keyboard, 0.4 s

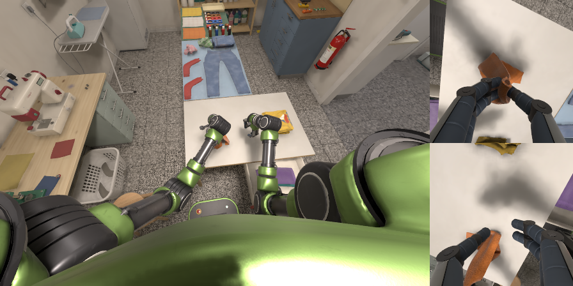R 205 748 466, -4 99 16, 49 16 -85, 36, tips 0 -27 145, 12 25 147, -12 26 146. L -7 758 466, -4 99 15, -32 -16 93, 0, tips 0 11 146, 12 -7 147, -12 -6 147. Base. Head -9 63. Camera 1743, 0 89 45, 100 0 0

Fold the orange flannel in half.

R> a24 f13 s5 k1 q1 l1 L> a27 f22 s4 k1 e1 x1
